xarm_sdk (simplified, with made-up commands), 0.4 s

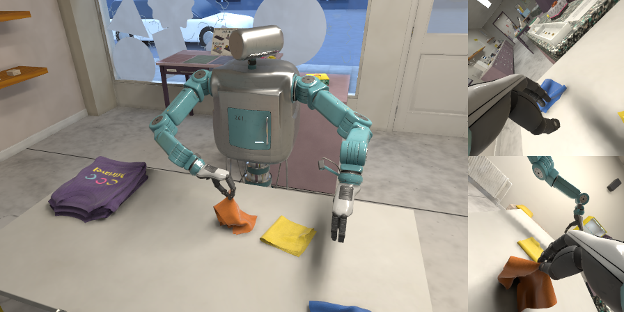R 540 45 917, 1 36 -93, 3 93 36, 0, tips 15 47 122, 23 55 125, 4 55 124. L 679 428 968, 0 0 -100, -100 0 0, 39, tips 15 -20 124, 21 -74 125, 4 -75 126. Base. Camera 1458 420 1618, -82 -31 -48, -33 94 -4
right.set_servo_cartesian([539.7, 45.1, 917.4, 158.8, 0.0, 178.1])
right.set_gripper_position(0)
right.move_thumb(14.7, 46.5, 121.9)
right.move_index(22.8, 55.2, 125.0)
right.move_middle(4.3, 55.2, 124.5)
left.set_servo_cartesian([679.1, 428.1, 968.2, -179.8, 0.2, -90.0])
left.set_gripper_position(349)
left.move_thumb(14.7, -19.9, 124.4)
left.move_index(21.2, -74.0, 125.4)
left.move_middle(3.7, -74.5, 125.7)
base.move(0.0, 0.0, 0.0)

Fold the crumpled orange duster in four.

right.set_servo_cartesian([539.5, 27.7, 894.6, 155.8, -0.2, 178.0])
right.move_thumb(19.7, 72.6, 107.4)
right.move_index(19.5, 34.7, 114.8)
right.move_middle(4.7, 46.1, 120.1)
left.set_servo_cartesian([679.0, 428.0, 968.2, -179.8, 0.3, -90.0])
left.set_gripper_position(351)
left.move_thumb(14.8, -19.7, 124.4)
left.move_index(21.2, -74.1, 125.4)
left.move_middle(3.8, -74.2, 125.6)
